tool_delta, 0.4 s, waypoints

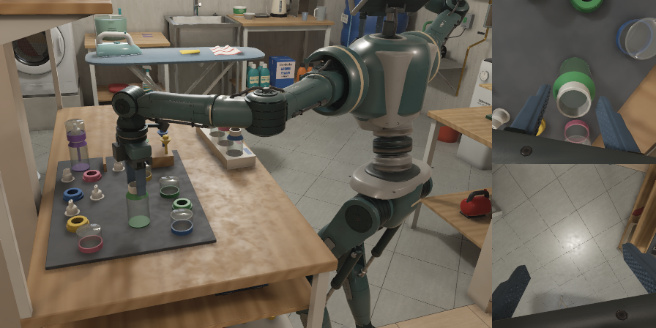R 499 289 1797, 0 100 0, -72 0 -69, 110. L -246 520 933, -1 100 1, 55 2 -84, 55. Base. Camera 639, 2 44 90, 100 -3 0

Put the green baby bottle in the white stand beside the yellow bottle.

R500500500 L500500500500500500474 B500500500
